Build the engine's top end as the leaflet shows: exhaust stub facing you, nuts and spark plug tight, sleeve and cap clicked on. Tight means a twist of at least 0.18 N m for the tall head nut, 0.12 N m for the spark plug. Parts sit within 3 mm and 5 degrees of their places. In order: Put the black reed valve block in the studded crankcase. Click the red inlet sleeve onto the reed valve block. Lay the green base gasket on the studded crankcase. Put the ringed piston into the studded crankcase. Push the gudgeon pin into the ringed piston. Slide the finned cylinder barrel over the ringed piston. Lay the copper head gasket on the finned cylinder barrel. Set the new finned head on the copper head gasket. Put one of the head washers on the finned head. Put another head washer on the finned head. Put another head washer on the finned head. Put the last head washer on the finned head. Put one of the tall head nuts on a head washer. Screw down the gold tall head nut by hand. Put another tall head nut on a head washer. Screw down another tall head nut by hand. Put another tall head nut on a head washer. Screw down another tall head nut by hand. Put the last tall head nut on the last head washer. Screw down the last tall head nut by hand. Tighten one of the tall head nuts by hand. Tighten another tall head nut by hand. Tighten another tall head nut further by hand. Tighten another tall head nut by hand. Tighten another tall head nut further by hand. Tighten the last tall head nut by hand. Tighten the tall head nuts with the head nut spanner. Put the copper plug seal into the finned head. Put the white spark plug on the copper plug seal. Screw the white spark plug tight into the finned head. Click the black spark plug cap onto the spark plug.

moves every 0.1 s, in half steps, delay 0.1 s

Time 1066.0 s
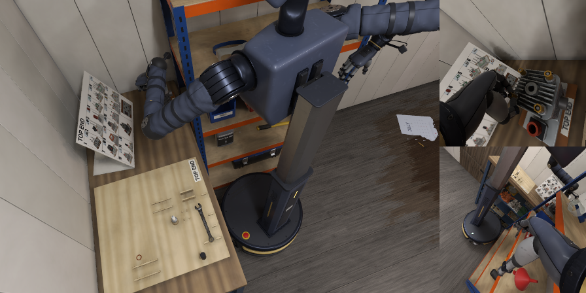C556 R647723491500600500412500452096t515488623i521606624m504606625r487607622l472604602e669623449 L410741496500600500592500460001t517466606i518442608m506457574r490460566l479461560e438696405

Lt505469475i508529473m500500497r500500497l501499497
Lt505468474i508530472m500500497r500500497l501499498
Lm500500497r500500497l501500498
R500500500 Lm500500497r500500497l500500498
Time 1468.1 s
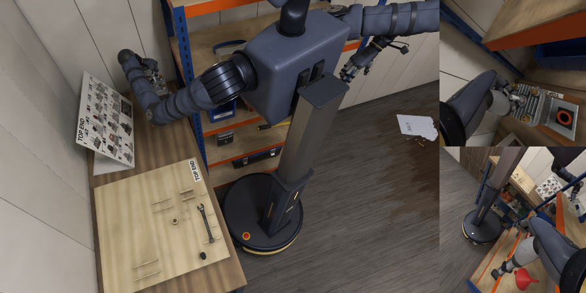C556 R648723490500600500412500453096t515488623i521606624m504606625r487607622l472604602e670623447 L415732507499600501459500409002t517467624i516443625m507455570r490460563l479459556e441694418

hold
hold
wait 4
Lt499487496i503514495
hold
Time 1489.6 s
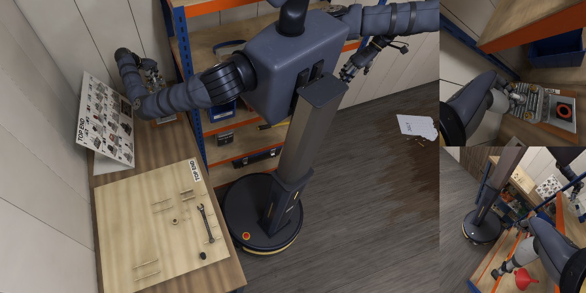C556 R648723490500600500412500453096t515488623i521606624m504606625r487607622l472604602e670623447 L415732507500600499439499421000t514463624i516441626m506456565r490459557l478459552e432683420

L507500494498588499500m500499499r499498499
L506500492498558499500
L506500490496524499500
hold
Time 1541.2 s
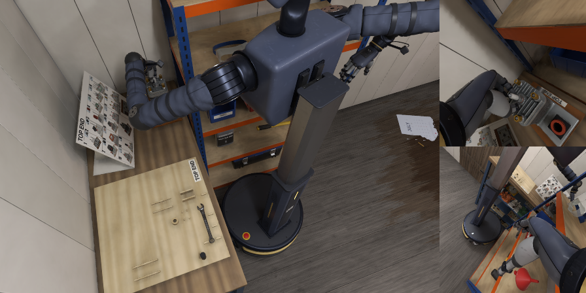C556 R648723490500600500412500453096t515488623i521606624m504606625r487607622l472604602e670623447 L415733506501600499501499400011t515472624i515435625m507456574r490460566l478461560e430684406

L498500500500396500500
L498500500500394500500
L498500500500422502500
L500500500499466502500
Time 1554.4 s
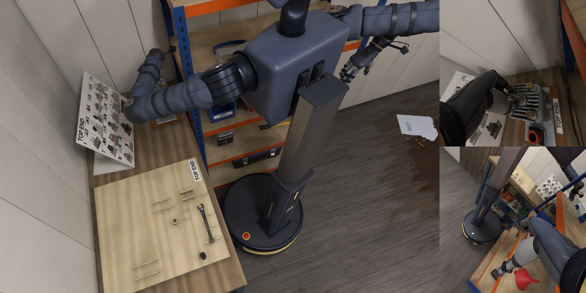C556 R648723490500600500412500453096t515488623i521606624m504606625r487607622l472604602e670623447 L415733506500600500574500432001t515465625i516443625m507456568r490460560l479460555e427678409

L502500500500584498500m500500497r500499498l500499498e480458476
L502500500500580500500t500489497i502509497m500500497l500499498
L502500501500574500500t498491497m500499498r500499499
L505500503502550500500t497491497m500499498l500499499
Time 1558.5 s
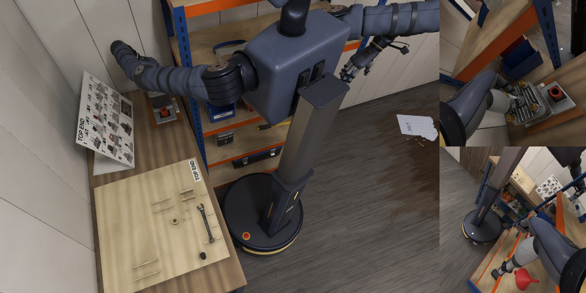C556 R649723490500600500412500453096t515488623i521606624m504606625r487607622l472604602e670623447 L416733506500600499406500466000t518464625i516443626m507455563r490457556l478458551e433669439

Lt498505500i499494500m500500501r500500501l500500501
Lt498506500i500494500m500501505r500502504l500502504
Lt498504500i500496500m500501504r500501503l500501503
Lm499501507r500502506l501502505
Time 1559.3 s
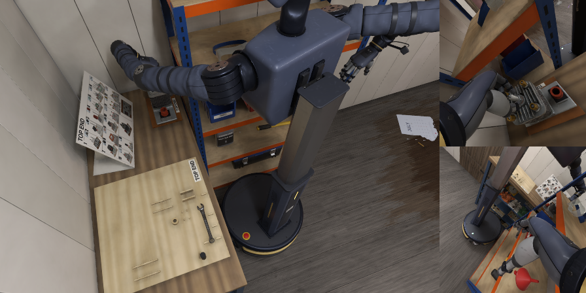C556 R648723490500600500412500453096t515488623i521606624m504606625r487607622l472604602e670623447 L416733506500600499406500466011t516472625i516435625m506457570r490459563l478460557e433669438

L498498499502416500500m500500502
L498498499502410500500m500500502r500501501l501500501e471508396
L500498498502408500500r500501501
L500500500500412500500
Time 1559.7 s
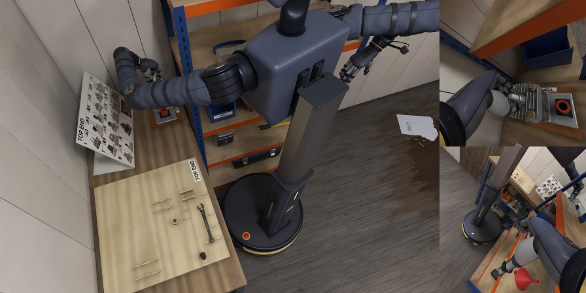C556 R648723490500600500412500453096t515488623i521606624m504606625r487607622l472604602e670623447 L415733507500600499442499419011t516472625i516435625m506456573r490459565l478460559e426673417

L502502501500418500500l500501501
L502500501502422500500e503518462
L502500500502420500500e520550473
L498500500500418502500e535568490
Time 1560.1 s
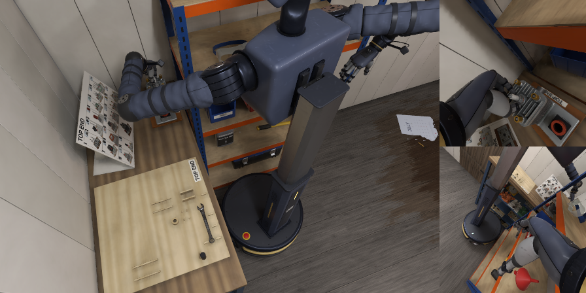C556 R648723490500600500412500453096t515488623i521606624m504606625r487607622l472604602e670623447 L415733507500600499500499400011t516472625i516435625m506457574r490460566l478461560e425673405

L498498500500410502500e547580509
L498500499500398500500
L498502499500422500500
L498500500500466502500
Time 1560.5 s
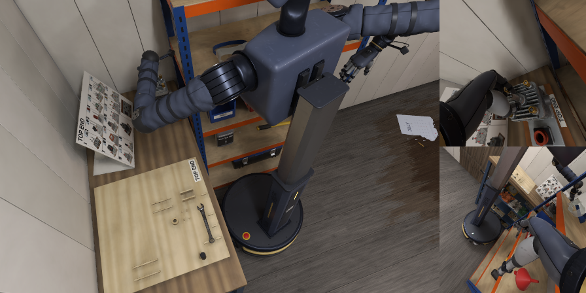C556 R648723490500600500412500453096t515488623i521606624m504606625r487607622l472604602e670623447 L415733506501600500563499422011t516472625i516435625m506457574r490460566l478461560e433688407

hold
L500500498
hold
hold
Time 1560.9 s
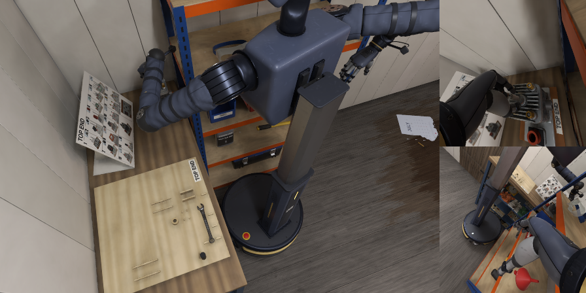C556 R648723490500600500412500453096t515488623i521606624m504606625r487607622l472604602e670623447 L415733507500600501574500433011t516472625i516435625m506457574r490460566l478461560e435690408

hold
hold
hold
hold
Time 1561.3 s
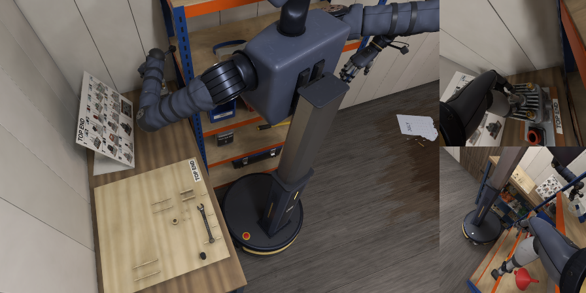C556 R649723490500600500412500453096t515488623i521606624m504606625r487607622l472604602e670623447 L415733507500600500574500432011t516472625i516435625m506457574r490460566l478461560e435690409

hold
Lt499498500i499501500
Lt499494500i500505500
hold
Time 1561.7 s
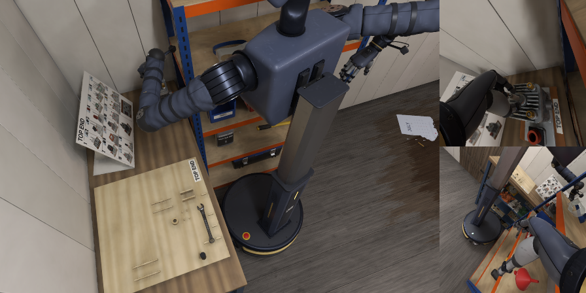C556 R648723490500600500412500453096t515488623i521606624m504606625r487607622l472604602e670623447 L415733506500600500574500432011t515472625i515435625m506457574r490460566l478461560e435690409

Lt500494500i501505500
Lt500497500i500505500
Lt500500499i500505500
Lt500497499i500501499
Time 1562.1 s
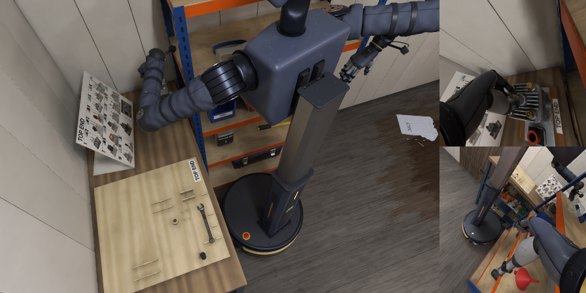C556 R648723490500600500412500453096t515488623i521606624m504606625r487607622l472604602e670623447 L415733507500600500574500432003t515467625i516441626m506457574r490460566l478461560e435690409

Lt501492498i501505498r500500499l501500499
Lt501488497i501509497m500500497r500500497l501500497
Lt502486496i502511497
Li502511496m500500497r500500497l501500497
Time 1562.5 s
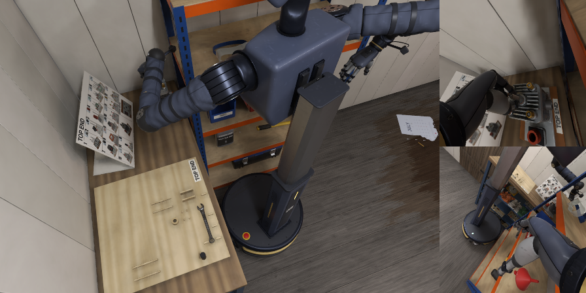C556 R648723490500600500412500453096t515488623i521606624m504606625r487607622l472604602e670623447 L415733507500600500574500432001t515466625i516442625m506456573r490460565l479461559e435690409

Lt501487496m500500497r500500497l501499497
Lm500500497
Lm500500497r500500497l500500498
L500500500500520500500m500500497l500500498
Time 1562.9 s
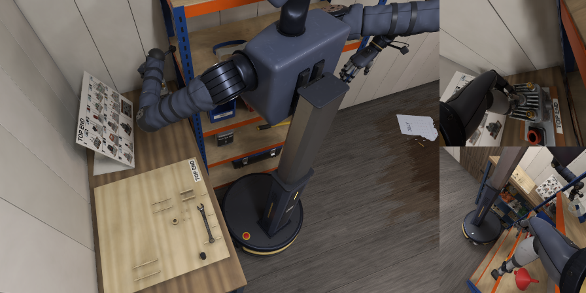C556 R648723490500600500412500453096t515488623i521606624m504606625r487607622l472604602e670623447 L415733506500600500574500432001t515465625i516443625m506456569r490460561l479460555e435690409

L500502502500548500500m500500497r500499497l500500498
L500502500500564500500
L500500500500568500500t500489497i501509497m500500497r500499498l500499498
L500500502500550500500t499490497i502509497r500499499
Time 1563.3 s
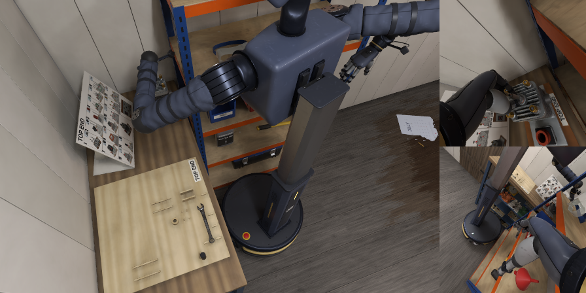C556 R648723490500600500412500453096t515488623i521606624m504606625r487607622l472604602e670623447 L415733506500600500545500411000t517464624i516442625m507456565r490459558l479460552e432686405

Lt497493498i501508498m500499498r500499499l500499499
Lt497492497r500498499l500499500
Lt497490497i502509497
Lt498489496i502511496l500499500
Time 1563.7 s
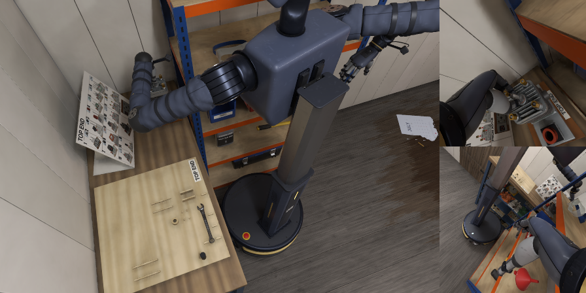C556 R648723490500600500412500453096t515488623i521606624m504606625r487607622l472604602e670623447 L415733507500600500531500405001t516465625i516442626m507455563r490458556l478459551e430684404

hold
Lt498491497i501508497
Lt498494498i501505498m500500501r499500501
Lm500501502l501501501
Lm500501502r500501502l501501502
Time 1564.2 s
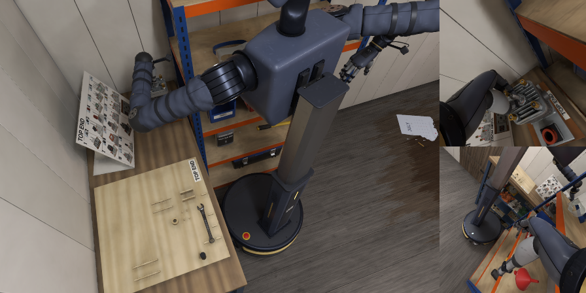C556 R648723490500600500412500453096t515488623i521606624m504606625r487607622l472604602e670623447 L415733507500600500531500405002t515465624i516442625m507455564r490457557l478458551e430684404

Lm500501502r500501502
L498500500500502500500
L498500500500522500500
L500500500500550500500
L500500500500566500500t499493498i501506498l500500501
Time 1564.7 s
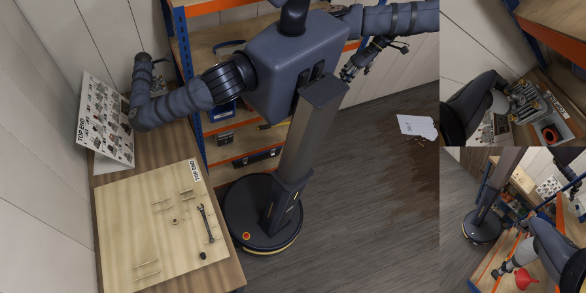C556 R649723490500600500412500453096t515488623i521606624m504606625r487607622l472604602e670623447 L415733507500600500525500403001t515466624i516442625m507456566r490458559l479459553e430683404

L500502500500568498500t498492498i501508498
L498500500500548498500t498491497i501509497m500499499r500499499l500500499
L498500500502522500500t498490497i502510497m500499498r500499498
Lt498489497i502511496l500499498
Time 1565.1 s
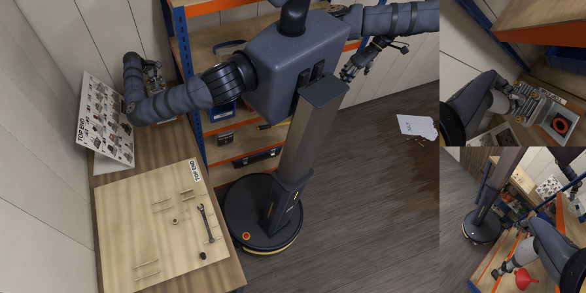C556 R648723490500600500412500453096t515488623i521606624m504606625r487607622l472604602e670623447 L415733507500600500481500402001t516465624i516442625m507456566r490458559l478459553e429681408

L500500500500500500500t498488496i502511496m500500498r500499498
Lt497488496
Li502512496
hold
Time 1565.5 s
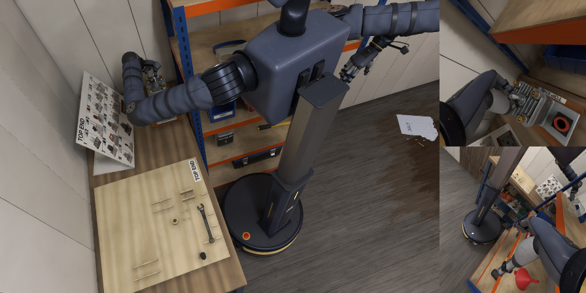C556 R648723490500600500412500453096t515488623i521606624m504606625r487607622l472604602e670623447 L415733507500600500479500402001t516465624i516442625m507455563r490457556l478458552e429681408

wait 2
L500502500498530500500
L500502500498558500500
L500502500500568500500
L500502500500566500500
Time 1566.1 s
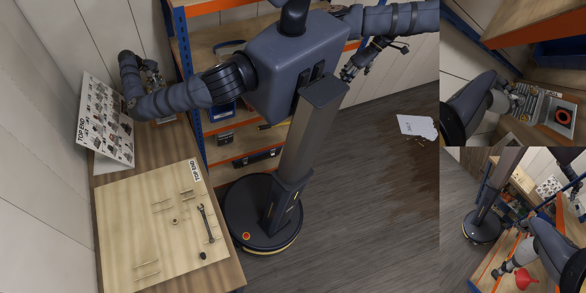C556 R649723490500600500412500453096t515488623i521606624m504606625r487607622l472604602e670623447 L415733507500600500453499412001t517464624i516442625m507456563r490457556l478458551e429680412

L500500500500542498500
L499500502
L499500502500502500500
Lt495489497m500499500l501500499
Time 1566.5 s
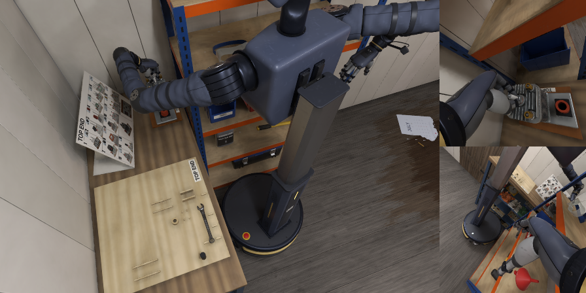C556 R648723490500600500412500453096t515488623i521606624m504606625r487607622l472604602e670623447 L416733506501600500433500426000t517464624i516443625m507456563r490457556l478458551e430679421

hold
hold
hold
hold
L497502503500528500500
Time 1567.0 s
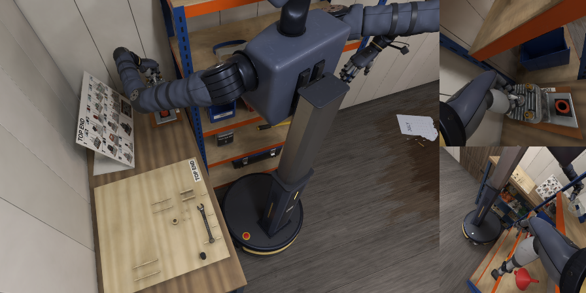C556 R649723490500600500412500453096t515488623i521606624m504606625r487607622l472604602e670623447 L416733506500600500433500426001t516464625i516443625m507455563r490457556l478458551e430678421

L497502503500558500500
L497502503500570500500
L499502504499566502500
L499502504499542502500
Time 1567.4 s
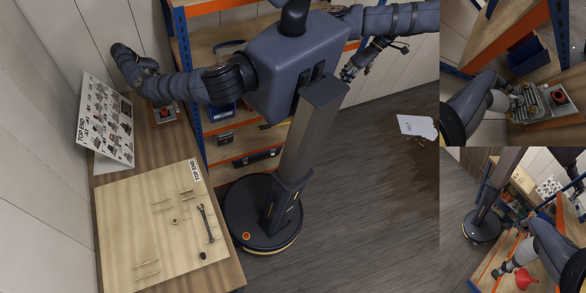C556 R649723490500600500412500453096t515488623i521606624m504606625r487607622l472604602e670623447 L416733506500600500409500458000t518463625i516442625m507455563r490457556l478458551e433674433

hold
L499502502500502500500
hold
hold
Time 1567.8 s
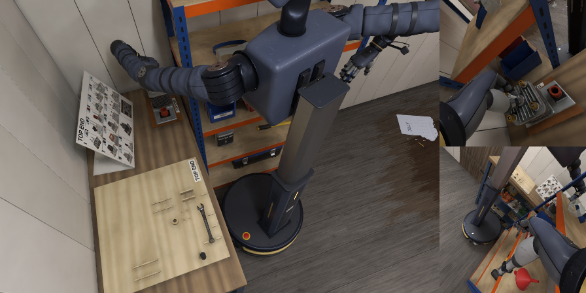C556 R649723490500600500412500453096t515488623i521606624m504606625r487607622l472604602e670623447 L416733506500600500405500469000t518463625i516443625m507455563r490457556l478458551e435671441

hold
hold
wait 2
L499502502500500500500
hold
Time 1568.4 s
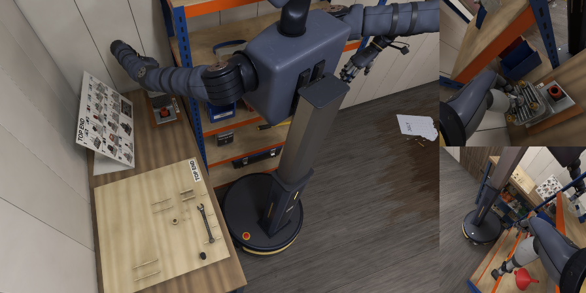C556 R649723490500600500412500453096t515488623i521606624m504606625r487607622l472604602e670623447 L416733506500600500405500469000t518463625i517443625m507455563r490457556l478458551e435671441

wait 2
Lt496494498i501507498
Lt499499500i500501500
Lt500501500i500499500
Lt500503500i500497500
Lt499504500i500496500
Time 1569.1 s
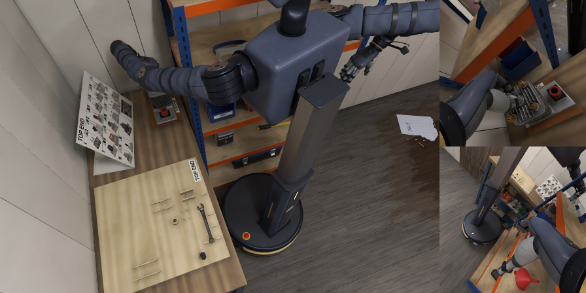C556 R649723490500600500412500453096t515488623i521606624m504606625r487607622l472604602e670623447 L416733506500600500405500470000t518464625i517442625m507455563r490457556l478458551e435671441

Lt498507500i499493500m500501502r500501501l500501501
Lt498511500i499488500m500499504r500500503
Li499492500m500500505r500502506l500501504
Lt498505500m500501503r500501503l500501503
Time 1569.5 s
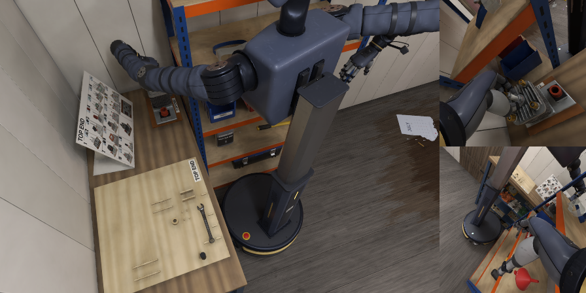C556 R648723490500600500412500453096t515488623i521606624m504606625r487607622l472604602e670623447 L415734506500600500405500470015t516473625i516432625m507455566r490457558l478459552e435671441

Lm499502507r500503504l501501506
Lr500502504
Lm500501504l501501504
L500500500500488500500m500500502l500500502
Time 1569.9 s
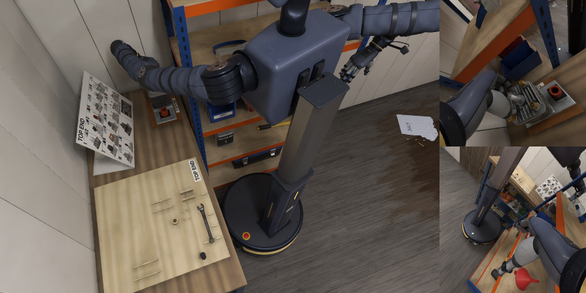C556 R648723490500600500412500453096t515488623i521606624m504606625r487607622l472604602e670623447 L416734506500600500405500470018t515476625i516430625m506457572r490460563l479461558e435671441

L499500502500458500500r500499501l500500501
L499500502500432500500r500499501
L498500499500416500500
L498500499502408500500
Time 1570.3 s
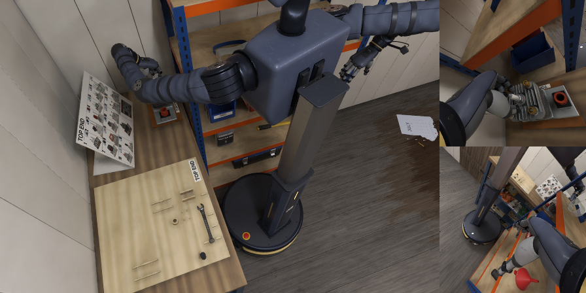C556 R648723490500600500412500453096t515488623i521606624m504606625r487607622l472604602e670623447 L415734507500600499422499438018t515476625i516430625m506457574r490460566l479461559e432676430

L500500500502406500500
L502500501502408500500
L502500501502408501500e506526439
L502500501502408500500e531554464
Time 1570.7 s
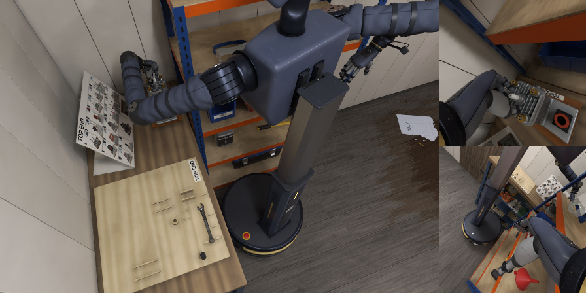C556 R648723490500600500412500453096t515488623i521606624m504606625r487607622l472604602e670623447 L415734507500600499479499402018t515476625i516430625m506457574r490460566l479461559e430682410

L500498500502406500500e541562484
L498500499500406500500
L496500501500434502500
hold
